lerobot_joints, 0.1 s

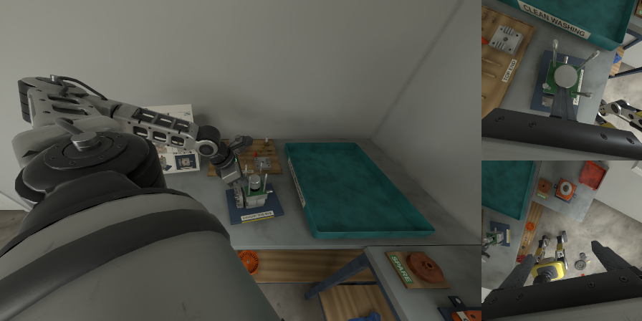R joints 159 38 -121 91 -39 107 -134, 345 -208 541, 0 0 -100, 0 -100 0, 110. L joints 83 105 -111 135 64 -41 11, 315 340 136, 44 -21 -88, -44 -90 -1, 0. Torso joints 473. Base. Head 53 42. Camera 90 67 553, 45 59 -67, 80 -60 0
{"right_j1.pos": 158.9, "right_j2.pos": 38.3, "right_j3.pos": -121.2, "right_j4.pos": 91.3, "right_j5.pos": -39.5, "right_j6.pos": 106.9, "right_j7.pos": -134.3, "right_grip.pos": 100, "left_j1.pos": 83.2, "left_j2.pos": 104.7, "left_j3.pos": -111.3, "left_j4.pos": 135.1, "left_j5.pos": 64.5, "left_j6.pos": -41.0, "left_j7.pos": 11.3, "left_grip.pos": 0, "t1.pos": 473.0, "forward.pos": 0.0, "left.pos": 0.0, "turn_left.pos": 0.0, "pan.pos": 52.9, "tilt.pos": 42.1}

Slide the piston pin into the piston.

{"right_j1.pos": 158.7, "right_j2.pos": 38.2, "right_j3.pos": -121.2, "right_j4.pos": 91.1, "right_j5.pos": -39.5, "right_j6.pos": 106.9, "right_j7.pos": -134.4, "right_grip.pos": 100, "left_j1.pos": 83.1, "left_j2.pos": 103.9, "left_j3.pos": -111.7, "left_j4.pos": 134.7, "left_j5.pos": 63.9, "left_j6.pos": -40.8, "left_j7.pos": 12.0, "left_grip.pos": 0, "t1.pos": 472.7, "forward.pos": -0.1, "left.pos": 0.0, "turn_left.pos": 0.0, "pan.pos": 52.9, "tilt.pos": 42.1}
